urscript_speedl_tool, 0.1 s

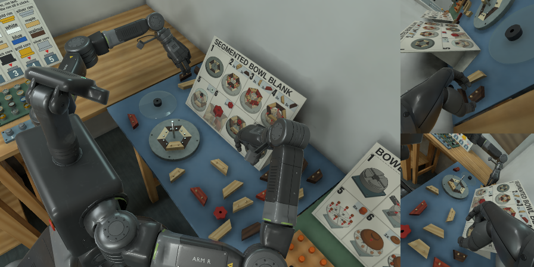R 132 768 513, 0 100 0, -59 0 81, 28, tips 15 17 125, 15 77 126, 6 44 74, -10 40 66, -21 39 60. L -88 878 1034, 22 96 19, -65 0 76, 37, tips 15 -21 124, 23 -72 126, 6 -72 125, -10 -40 66, -22 -39 59. Base. Camera 931, -1 79 61, 100 1 0

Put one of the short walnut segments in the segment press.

speedl(in_tool([0.000, 0.000, 0.000, 0.00, 0.00, 0.00]), a=5) # right
rq_move(179) # right
set_thumb([0.000, 0.000, 0.000]) # right
set_index([0.000, 0.000, 0.000]) # right
set_middle([0.000, 0.000, 0.000]) # right
set_ring([0.000, 0.000, 0.000]) # right
set_little([0.000, 0.000, 0.000]) # right
speedl(in_tool([0.013, -0.012, 0.030, 0.00, 0.00, 0.00]), a=5) # left
rq_move(158) # left
set_thumb([0.000, 0.000, 0.000]) # left
set_index([0.000, 0.000, 0.000]) # left
set_middle([0.000, 0.000, 0.000]) # left
set_ring([0.000, 0.000, 0.000]) # left
set_little([0.000, 0.000, 0.000]) # left
set_base([0.000, 0.000, 0.00])
